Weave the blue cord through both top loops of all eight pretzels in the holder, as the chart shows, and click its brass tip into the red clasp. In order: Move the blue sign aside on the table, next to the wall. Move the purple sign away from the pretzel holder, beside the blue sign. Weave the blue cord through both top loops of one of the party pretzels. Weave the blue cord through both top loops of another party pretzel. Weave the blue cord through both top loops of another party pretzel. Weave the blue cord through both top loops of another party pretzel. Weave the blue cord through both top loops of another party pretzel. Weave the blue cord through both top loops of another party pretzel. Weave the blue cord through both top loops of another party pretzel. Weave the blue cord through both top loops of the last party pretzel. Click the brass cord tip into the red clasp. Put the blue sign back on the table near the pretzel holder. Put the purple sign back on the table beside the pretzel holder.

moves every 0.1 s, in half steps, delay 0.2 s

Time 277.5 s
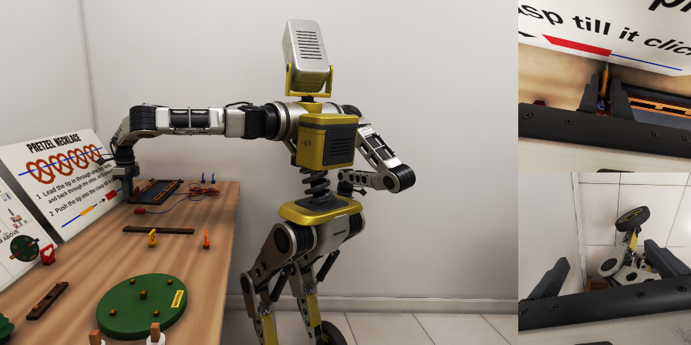C516 R600639548501600500527500404110e621566482 L378602506500600500504500600018e421523454

hold
L500500500499500502500
L496492500500500511500
L489480500502500518500
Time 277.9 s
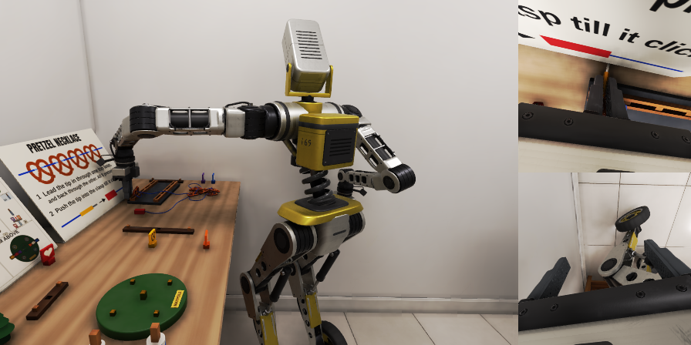C516 R600639548501600500527500404110e621566482 L378603506500600500504500600006e421523454

L493460502
L500442500500500500500
L509426499500500494500
L513416499500500494500
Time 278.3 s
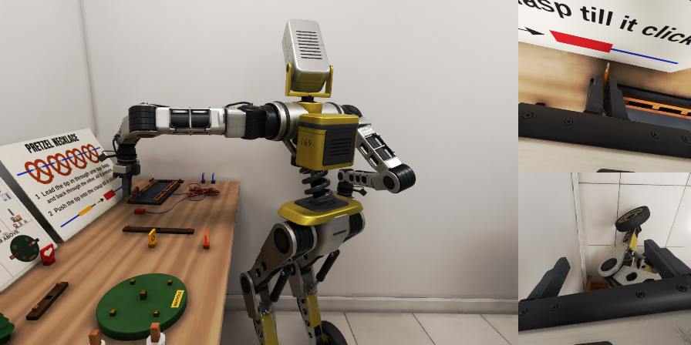C516 R600639548501600500527500404110e621566482 L377598506491600500504500600006e422522450

L515410500500500494500
L518412503e505482493
L532418511501500498500e503484493
L547428516501500503500e504490491
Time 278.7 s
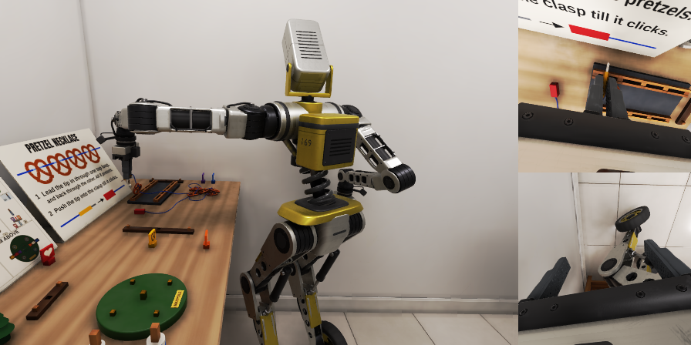C516 R600639548501600500527500404110e621566482 L379583506494600501504499600006e423520447

L563448525e502494494
L573468533e500494500
L579482540501500498500e499490508
L583490541501500496500
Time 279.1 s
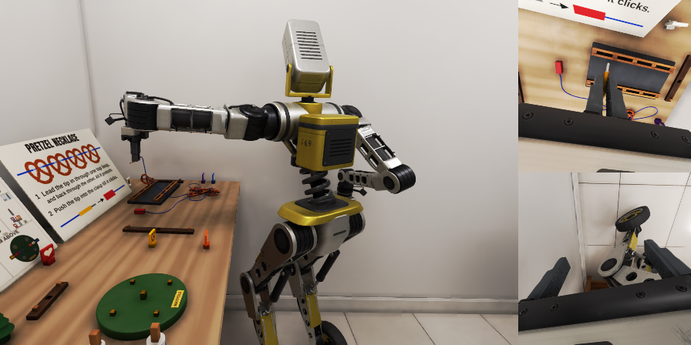C516 R600639548501600500527500404110e622567482 L387566509494600502504499600006e424517444

L583490539
L583490539
L583490541501500498500
L583490541501500496500
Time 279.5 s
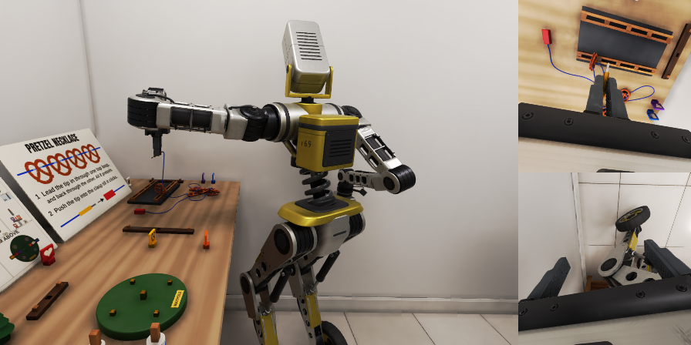C516 R600639548501600501527500404110e622567482 L407562519495600502504498600006e424515447

L582490538
L582490538e495474541
L572492535
L557494529501500498500
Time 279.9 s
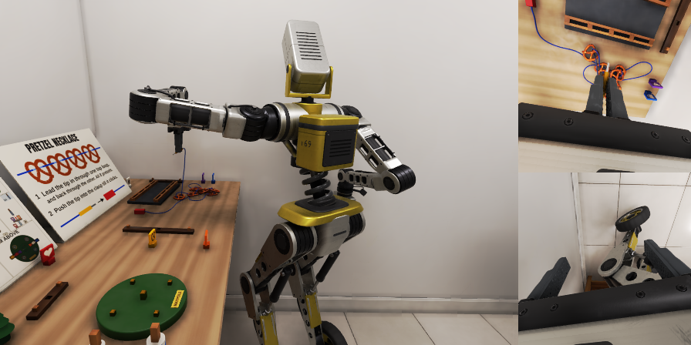C516 R600639548501600500527500404110e622567482 L425560527496600503504497600006e422512454

L532496517
hold
L502500501
hold
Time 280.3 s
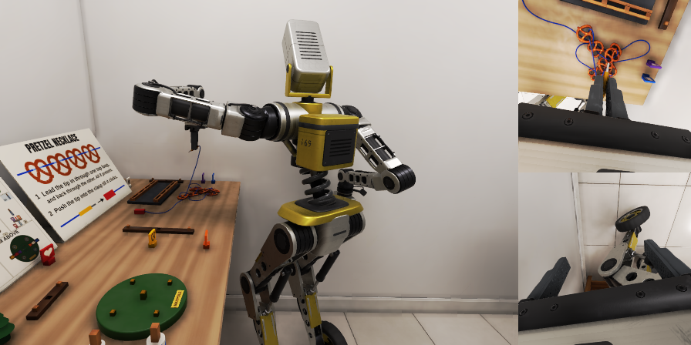C516 R600640548501600500527500404110e622567482 L437558534497600503503497600006e421508462

hold
hold
hold
hold
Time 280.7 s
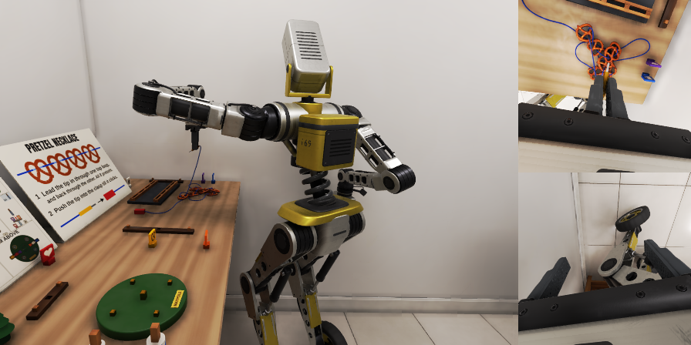C516 R600639548501600500527500404110e622567482 L437558534497600503503497600006e421508462

hold
hold
hold
hold
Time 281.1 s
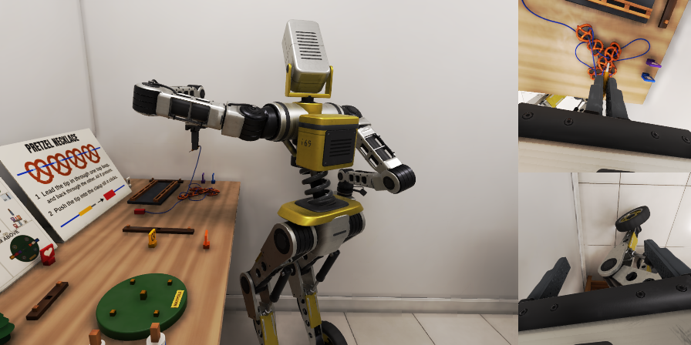C516 R600639548501600500527500404110e622567482 L437558534497600503504497600006e421508462

hold
hold
hold
hold
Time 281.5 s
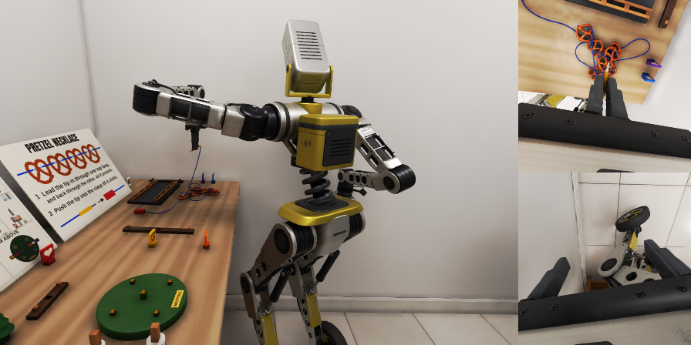C516 R600639548501600500527500404110e622567482 L437558534497600503504497600006e421508462

hold
hold
hold
hold
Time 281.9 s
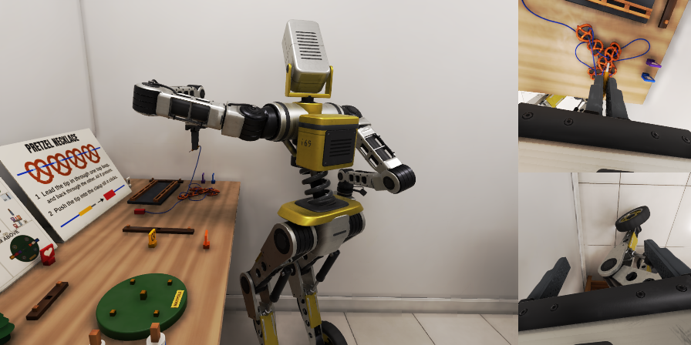C516 R600639548501600500527500404110e622567482 L437558534497600503504497600006e421508462

hold
hold
hold
hold
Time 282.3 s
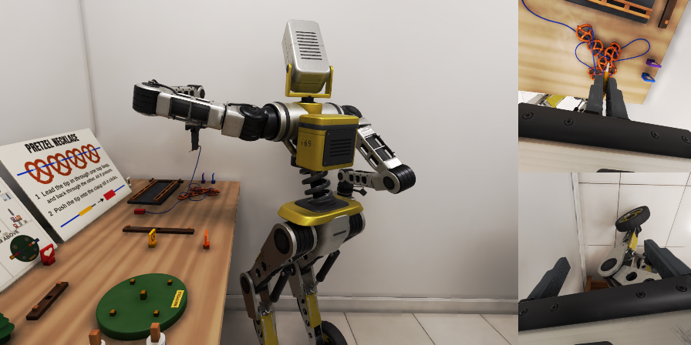C516 R600639548501600500527500404110e622567482 L437558534497600503504497600006e421508462

hold
hold
hold
hold
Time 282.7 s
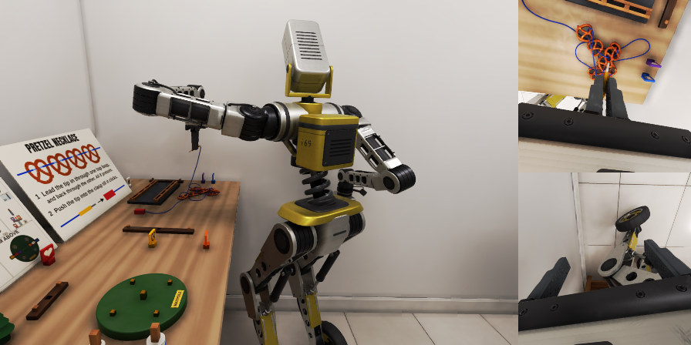C516 R600639548501600500527500404110e622567482 L437558534497600503504497600006e421508462

hold
hold
R500498500 L500498500
R500490500e500490500 L500490500e501488498
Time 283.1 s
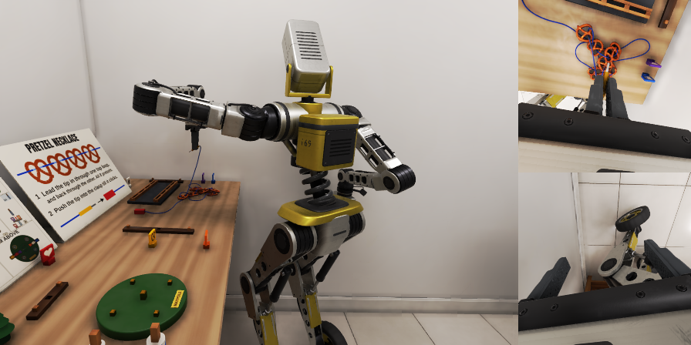C516 R600639548501600500527500404110e622567482 L437558534497600503504497600006e421508462

R500476500e500476500 L500476500e501474498
R500462500e500464500 L500462500e500462500
R500452500e501458498 L500452500e500458500
R500452500e501458498 L500452500e500458500
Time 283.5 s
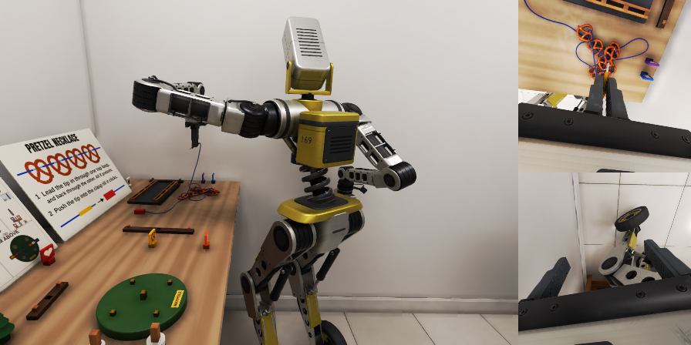C516 R599636548501600501527500404110e622564482 L437554534497600503504497600006e421505462

R500456500e500460500 L500456500e500460500
R500460500e500460500 L500460500e500460500
R500462500e500460500 L500460500e500460500
R500462500e500460500 L500460500e500460500
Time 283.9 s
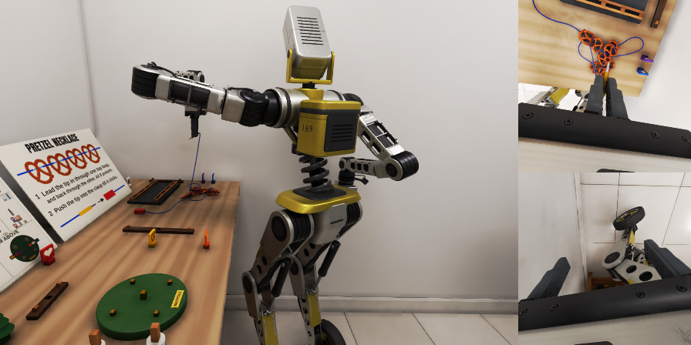C516 R600625548501600500527500404110e622555482 L437544534497600503504497600006e421496462

R500462500e500460500 L500462500e500460500
R500462500e500460500 L500464500e500460500
R500470500e497462501 L500470500e500462500
R500486500e497476501 L500484500e498476499
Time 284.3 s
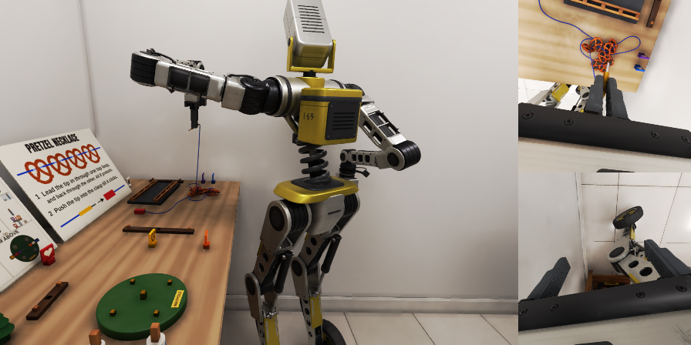C516 R600618548501600500527500404110e622546482 L437536534497600503504497600006e421487462

hold
hold
R500498500
hold
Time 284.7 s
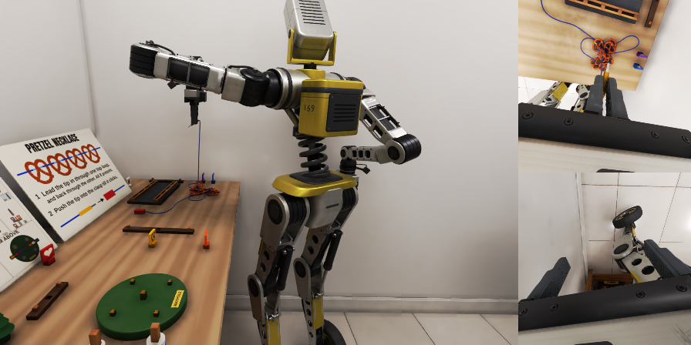C516 R600614548501600500527500404110e621541482 L437533534497600503504497600006e421482462

hold
hold
hold
L517524496499476508500
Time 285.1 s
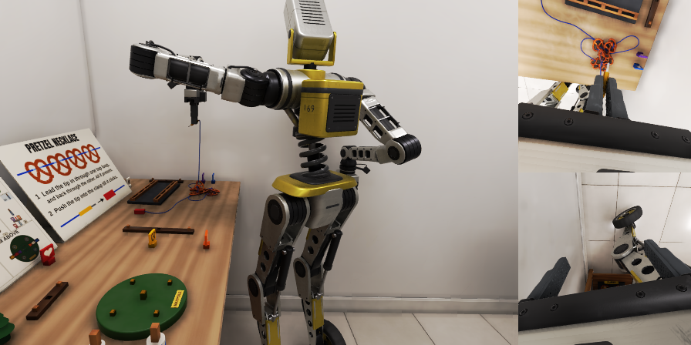C516 R600614548501600500527500404110e621541482 L437532534497600503504497600006e421482462

L537552489497450514500
L555576485496442516500
L565592482496442516500
L570598480493442517500e501508584
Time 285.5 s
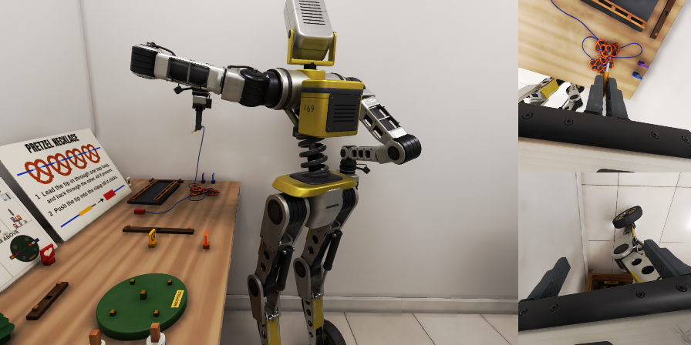C516 R600614548501600500527500404110e621541482 L443540532490599500480498598006e421482464

L573598479490440513500e510514605
L575596478489440513500
L572598476489440511500
L559604476487440510500
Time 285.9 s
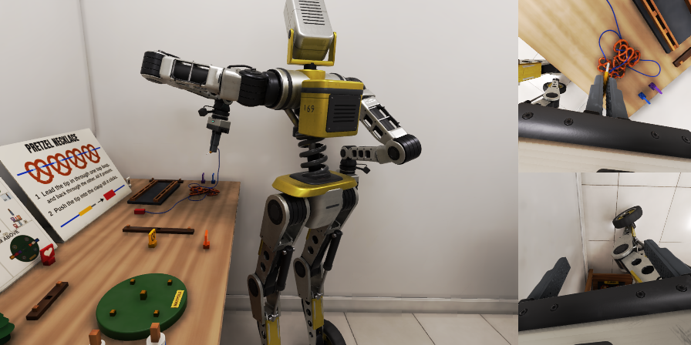C516 R600614548501600501527500404110e621541482 L456559529481598489445499583006e421485482

L544610474488442508500
L523606475490454505500e517572533
L502596473492470503500e507554509
L486576460497486501500
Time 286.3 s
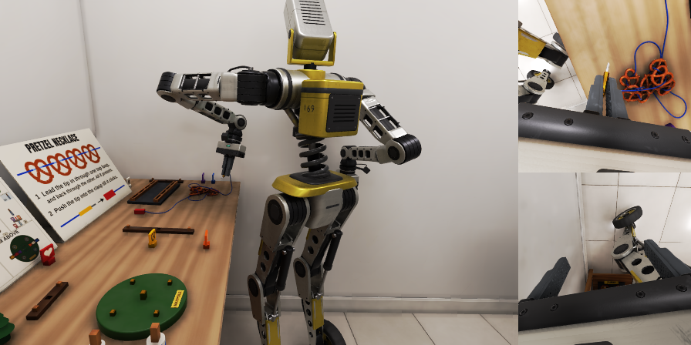C516 R600614548501600500527500404110e621541482 L469582523482594471414500552006e426499502

L477558448e485536456
L477542448e484536447
L481534456e488526454
L488522471e492518467
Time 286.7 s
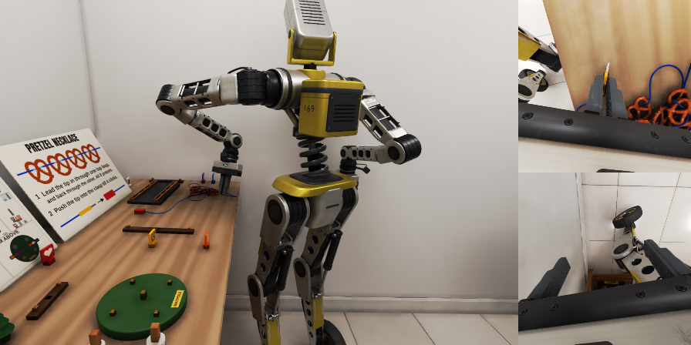C516 R600614548501600500527500404110e621541482 L467600515485593465408500539006e426509499

L493512484500500500518e497514480
L496506494
hold
L500500500
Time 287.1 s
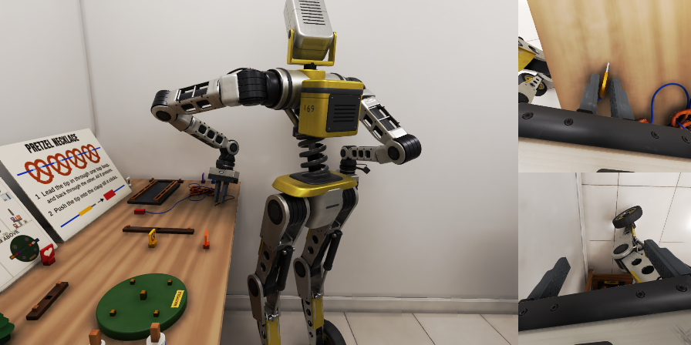C516 R600614548501600500527500404110e621541482 L465605508485593466408500540025e424514491

L500496500
L500478500
L500458500504500500517
L500448504528500489500e476454435
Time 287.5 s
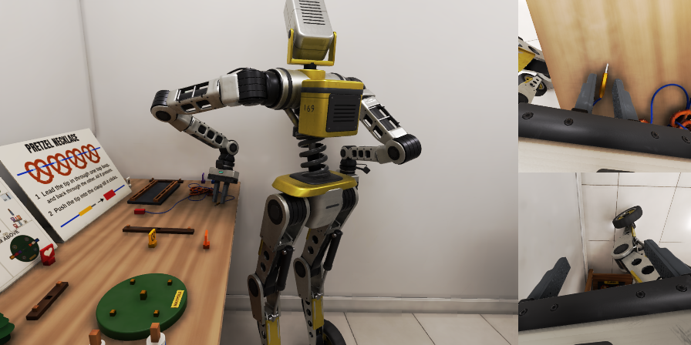C516 R600614548501600500527500404110e621541482 L464605508485593466408500540024e424514491

L503442508553500475500e472444369
L506438507554500472500e485458340
L503438499527498480500e501476382
L498448495502500490500e503480443
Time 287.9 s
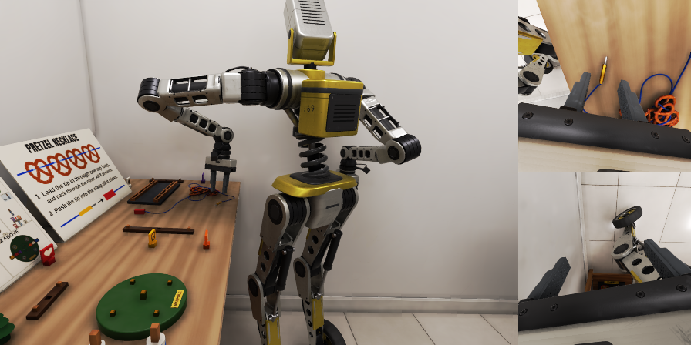C516 R600614548501600500527500404110e621541482 L465593509497600491408501539041e420505476

L497472497493500495500
L499494497496500499500
L498500499
hold
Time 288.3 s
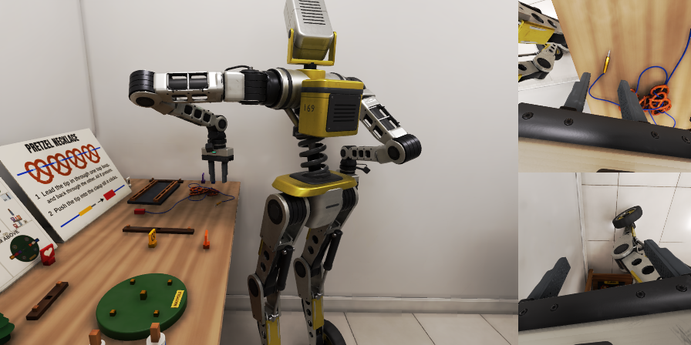C516 R600614548501600500527500404110e621541482 L465584508504600496408505539041e420501459

B500500501
B499500508
B497500518
B494500530
L501500498 B492500541
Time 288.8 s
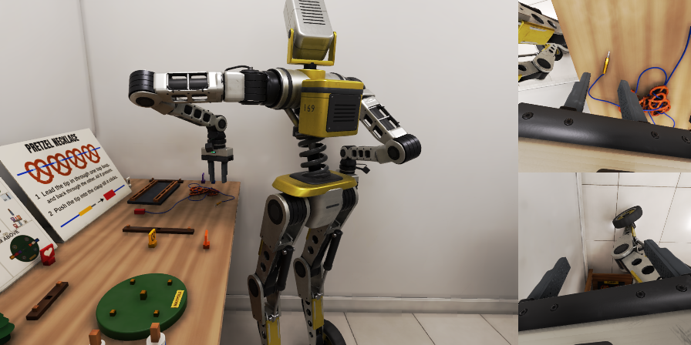C516 R599614549501600500528500404110e621541482 L464584507504600495408505538041e421501458

B491500550
L501500498 B490499558
R497500501 B488499566
L501500498 B487499572
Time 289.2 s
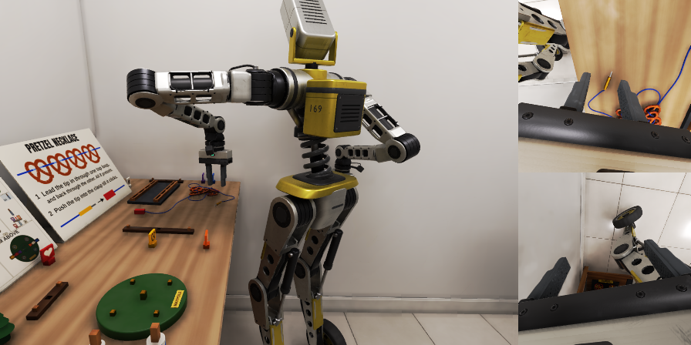C516 R595614551501600501537500407110e624541489 L465584497504600496405505529041e427501441

B487499575
B486499576
B486499577
B487499576
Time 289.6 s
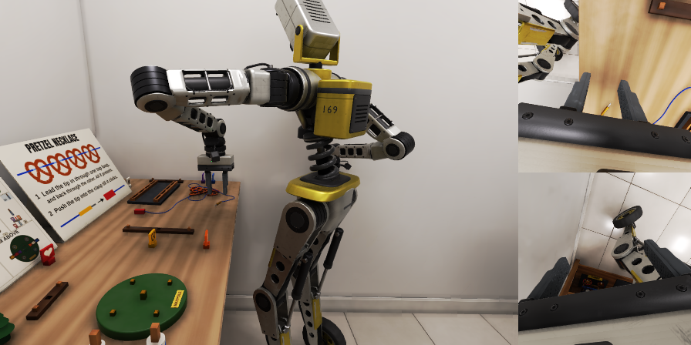C516 R583614556501600501558500418110e626541501 L469584472505600497400505506041e444501412

B487499572
B488499567
B489499561
B491500553
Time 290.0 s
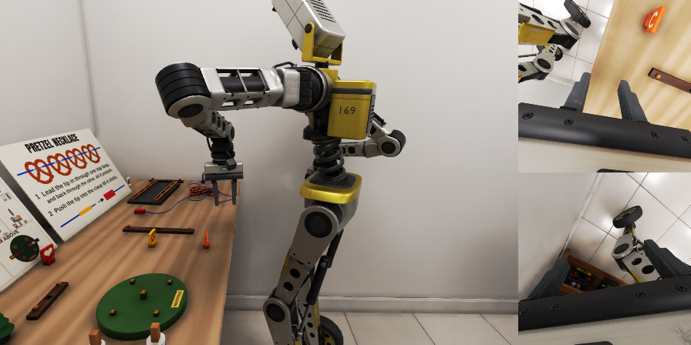C516 R572614558501600501573500432110e625541514 L478584453505600498401505486041e469501386

B492500543
B494500533
R502500501 L499500502 B496500522
B498500510
